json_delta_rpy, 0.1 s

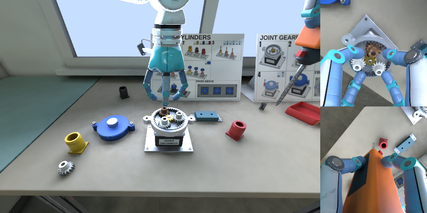R 374 -243 1164, 0 0 -100, 100 0 0, 35, tips 0 -24 122, 23 0 122, 0 24 122, -25 0 122. L 448 -13 995, 0 1 -100, 100 0 0, 40, tips 0 27 123, 28 0 124, 0 -27 123, -27 0 123. Base. Head 0 35. Camera 164 0 1161, 82 0 -58, 0 -100 0

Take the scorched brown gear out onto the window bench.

{"right": {"grip": 0.16}, "left": {"position": {"x": -0.8, "y": -0.1, "z": -8.0}, "grip": 0.25, "index": {"index_x": -0.6, "index_y": 0.0, "index_z": 0.9}}}
